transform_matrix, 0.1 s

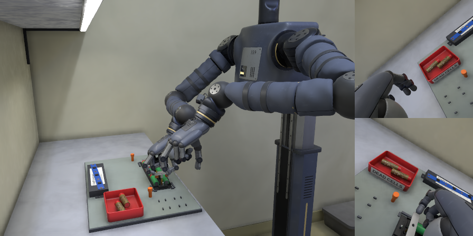R 473 40 55, 1 18 -98, 100 -1 0, 28, tips 16 17 107, 16 76 108, 7 44 65, -10 41 58, -22 41 52. L 462 224 154, 0 0 -100, -100 1 0, 72, tips 15 -4 124, 23 -90 125, 6 -90 125, -10 -40 66, -21 -39 59. Base. Camera 716 955 477, -30 -92 -23, -95 31 -1
right matrix: 0.014 1.000 0.006 0.473 0.983 -0.014 0.182 0.040 0.182 0.003 -0.983 0.055; gripper: 0.028; thumb: 0.016 0.017 0.107; index: 0.016 0.076 0.108; middle: 0.007 0.044 0.065; ring: -0.010 0.041 0.058; little: -0.022 0.041 0.052
left matrix: -0.006 -1.000 0.005 0.462 -1.000 0.006 0.004 0.224 -0.004 -0.005 -1.000 0.154; gripper: 0.072; thumb: 0.015 -0.004 0.124; index: 0.023 -0.090 0.125; middle: 0.006 -0.090 0.125; ring: -0.010 -0.040 0.066; little: -0.021 -0.039 0.059
base: 0.000 0.000 0.000

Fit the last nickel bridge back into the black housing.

right matrix: 0.016 1.000 0.008 0.473 0.981 -0.017 0.194 0.039 0.194 0.004 -0.981 0.053; gripper: 0.012; thumb: 0.016 0.022 0.106; index: 0.017 0.071 0.106; little: -0.021 0.041 0.052
left gripper: 0.071; index: 0.023 -0.091 0.125; ring: -0.010 -0.041 0.066
